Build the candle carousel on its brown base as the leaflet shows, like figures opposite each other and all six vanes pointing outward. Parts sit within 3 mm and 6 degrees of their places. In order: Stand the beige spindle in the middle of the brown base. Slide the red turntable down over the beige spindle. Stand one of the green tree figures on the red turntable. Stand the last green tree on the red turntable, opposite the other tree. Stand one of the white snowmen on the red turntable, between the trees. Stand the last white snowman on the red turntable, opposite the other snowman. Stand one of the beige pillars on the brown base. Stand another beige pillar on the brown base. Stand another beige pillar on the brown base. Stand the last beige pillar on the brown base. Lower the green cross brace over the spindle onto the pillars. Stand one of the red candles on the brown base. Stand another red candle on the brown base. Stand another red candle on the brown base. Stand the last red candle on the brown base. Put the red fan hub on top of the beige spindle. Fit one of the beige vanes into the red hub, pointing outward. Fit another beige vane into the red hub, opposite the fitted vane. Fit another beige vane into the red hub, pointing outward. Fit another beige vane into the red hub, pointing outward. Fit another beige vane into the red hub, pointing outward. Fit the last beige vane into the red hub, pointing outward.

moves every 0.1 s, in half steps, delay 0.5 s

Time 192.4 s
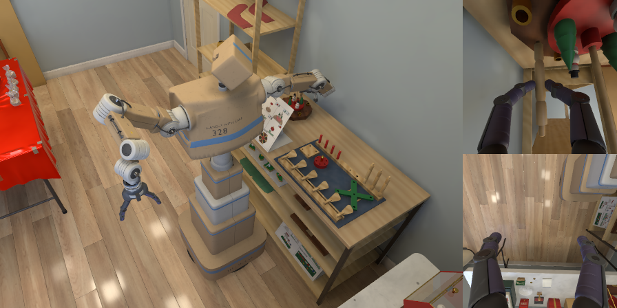C546 R416768435500600500586500551126t500426646i500574647e394686484 L625824716466561571410500457013t500515646i500486646e615749631

hold
L498498500
L498500500
hold
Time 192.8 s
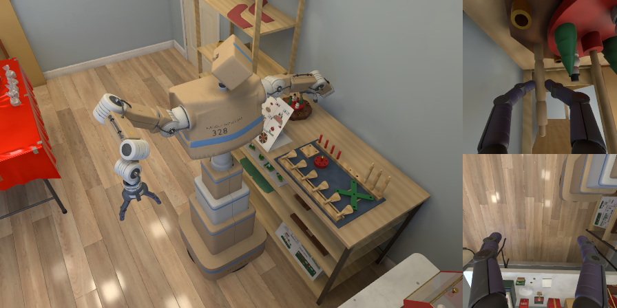C546 R416768435500600500586500551126t500426646i500574647e394686484 L624825716466561571410500457013t500515646i500486646e615750631

L498502502
L498498502t500490496i500514495
Li500514494
hold
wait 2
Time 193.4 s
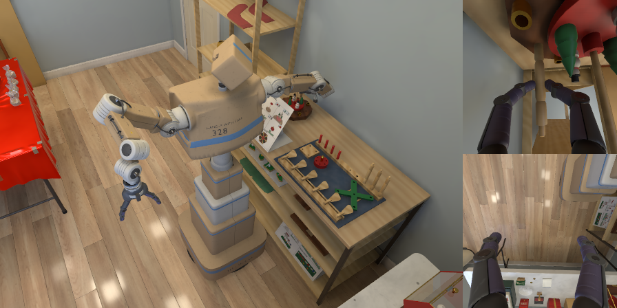C546 R416768435500600500586500551126t500426646i500574647e394686484 L625825716466561571410500457013t500515646i500486646e615750631

hold
Lt500494498i500509497
Lt500499500i500502500
Lt500502500i500498500
Lt500504500i500496500
Lt500508499i500492499
Lt500508500i500491500
Lt500505500i500494500
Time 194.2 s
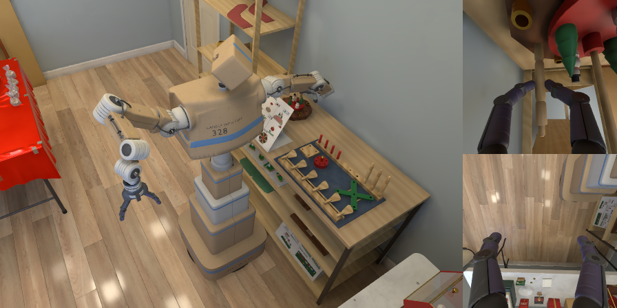C546 R416768435500600500586500551126t500426646i500574647e394686484 L625825716466561571410500457012t500515646i500486646e615751631

hold
L498496498
L500492496
L502488490
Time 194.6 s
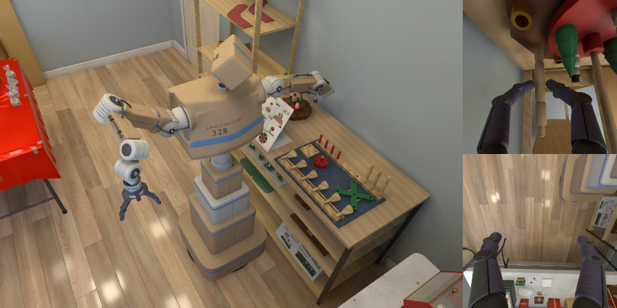C546 R416768435500600500586500551126t500426646i500574647e394686484 L625826716466561571410500457021t500520646i500482646e615751631

L508482482
L512474472
L515468458498506498500
L515468442496518500500
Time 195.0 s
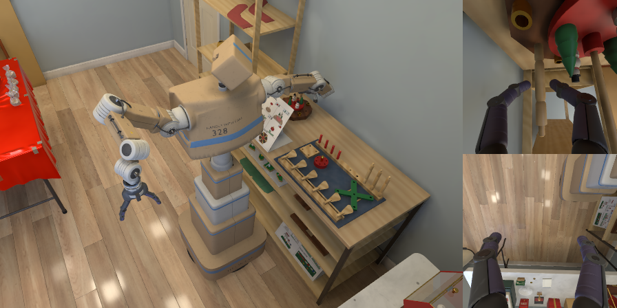C546 R416768435500600500586500551126t500426646i500574647e394686484 L625825716466561571410500457031t500525646i500477646e615750631

L519468422496532500500
L523470406496544500500e473410534
L530470392494554498500e472424528
L534472383492560498500e474442522
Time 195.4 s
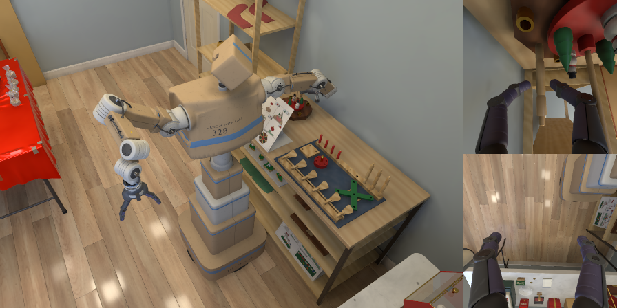C546 R416768435500600500586500551126t500426646i500574647e394686484 L627822712466562571410500457032t500525646i500477646e616747631

L534480379490562500500
L532484382492564500500
L532484382492564502500e496472496
L532486382492564502500e504474486
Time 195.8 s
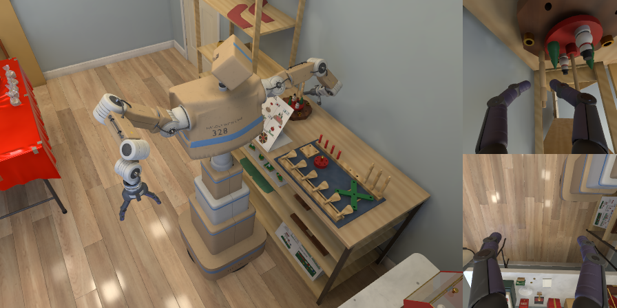C546 R416768435500600500586500551126t500426646i500574647e394686484 L631817697482564575403500476032t500525646i500476646e613729638

L532490382492564504500e506476484
L532492384492562506500e504488490
L532492384492562506500e498494500
L532494384492562506500
